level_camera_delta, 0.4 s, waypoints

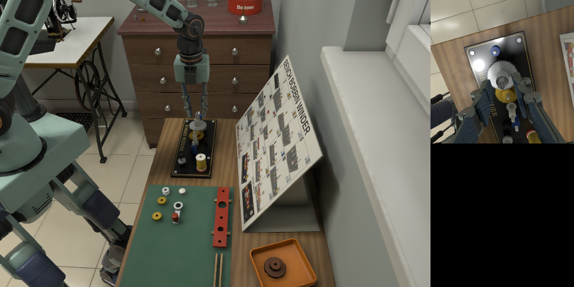R -84 616 843, 0 100 0, 100 0 -7, 32. Base. Camera 1512, -3 67 74, 100 4 0

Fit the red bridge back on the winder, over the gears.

R508476465500500500510 B499500500
